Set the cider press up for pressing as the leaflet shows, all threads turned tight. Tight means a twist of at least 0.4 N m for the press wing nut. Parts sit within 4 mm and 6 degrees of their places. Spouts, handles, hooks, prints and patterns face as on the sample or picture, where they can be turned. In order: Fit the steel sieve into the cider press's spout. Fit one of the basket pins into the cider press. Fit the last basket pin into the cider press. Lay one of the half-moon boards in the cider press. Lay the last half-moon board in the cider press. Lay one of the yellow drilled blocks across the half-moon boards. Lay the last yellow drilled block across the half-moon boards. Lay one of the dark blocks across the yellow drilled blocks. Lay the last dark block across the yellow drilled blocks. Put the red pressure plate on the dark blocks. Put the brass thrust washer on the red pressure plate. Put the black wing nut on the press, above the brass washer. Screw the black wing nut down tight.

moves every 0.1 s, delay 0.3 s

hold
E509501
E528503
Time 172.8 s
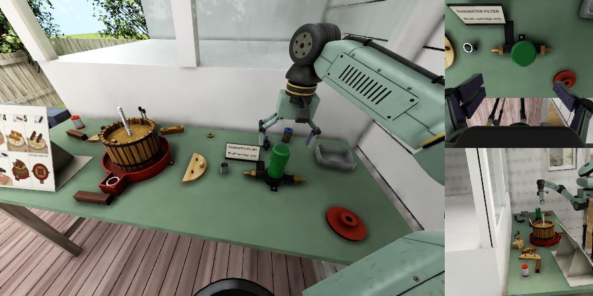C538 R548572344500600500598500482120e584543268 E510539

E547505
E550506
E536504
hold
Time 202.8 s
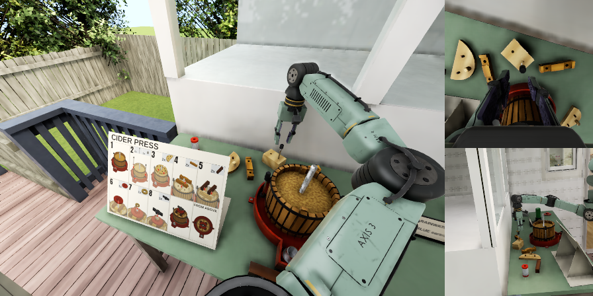C539 R566599384499600499599501488036e579559298 E522540

hold
hold
R501506499
R502512497
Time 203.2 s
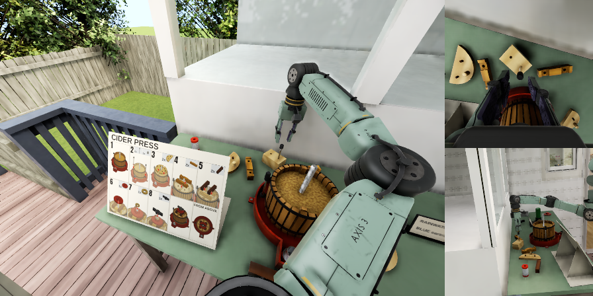C539 R567600386500600500599500488036e578559299 E522540

R503517497
R502519498e505506496
R500517500
R500511500
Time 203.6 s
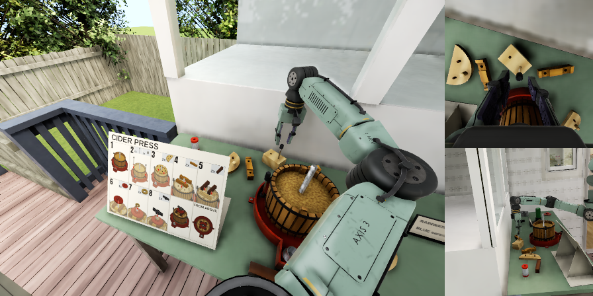C539 R567604385500600500599500488036e579562298 E522540

R500506500
hold
R500500500
hold
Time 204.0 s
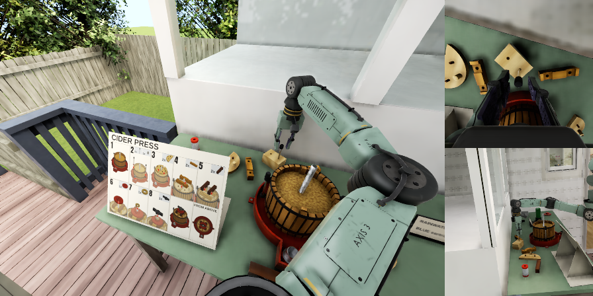C539 R567610385500600500599500488036e580564297 E522540

R500500500500500499471
hold
hold
hold
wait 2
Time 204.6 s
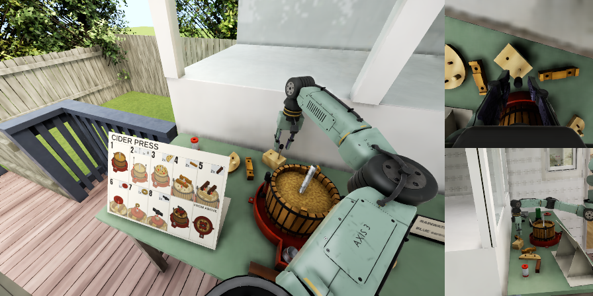C539 R567610385501600500599499488030e580563297 E522540

hold
hold
hold
hold
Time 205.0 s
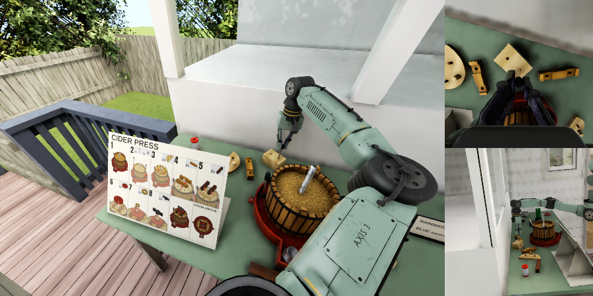C539 R567610385501600500599499488014e580563297 E522540

R500494500
R500488500
R500478500
R500471500
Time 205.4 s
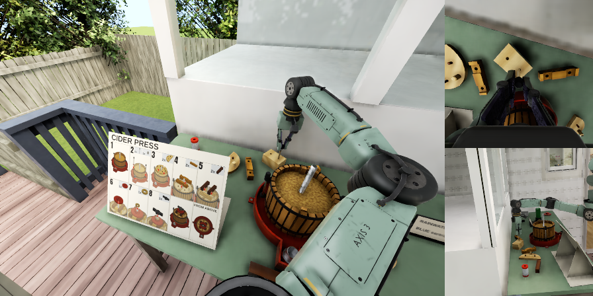C539 R567610385501600500599499488014e580563297 E522540

R501467499500499500500
R502469496500497500500e495483499
R507475490500492500500e501485492
R512479482500486500500
